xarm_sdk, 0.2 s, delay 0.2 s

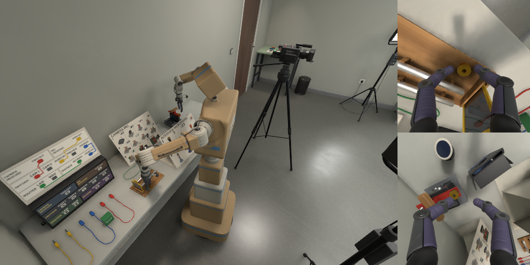R 435 -403 1057, 0 0 -100, -66 75 0, 38, tips 0 -28 146, 0 27 146. L 378 369 876, 0 1 -100, -38 93 1, 39, tips 0 28 146, 0 -27 147. Base. Camera -214 1035 2033, 24 -74 -63, -95 -30 0
right.set_servo_cartesian([435.2, -402.9, 1057.2, 179.8, 0.0, -138.9])
right.set_gripper_position(255)
right.move_thumb(0.0, -27.8, 145.5)
right.move_index(0.0, 26.6, 146.4)
left.set_servo_cartesian([378.5, 369.5, 875.8, 179.6, 0.3, -157.7])
left.set_gripper_position(261)
left.move_thumb(0.0, 28.1, 146.1)
left.move_index(0.0, -27.2, 146.5)
base.move(0.0, 0.0, 0.0)

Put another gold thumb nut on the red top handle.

right.set_servo_cartesian([436.5, -402.2, 1056.8, 179.8, 0.0, -138.9])
right.set_gripper_position(257)
right.move_thumb(0.0, -27.6, 145.1)
right.move_index(0.0, 26.7, 146.0)
left.set_servo_cartesian([377.9, 369.5, 878.0, 179.7, 0.3, -157.7])
left.set_gripper_position(263)
left.move_index(0.0, -27.6, 146.8)
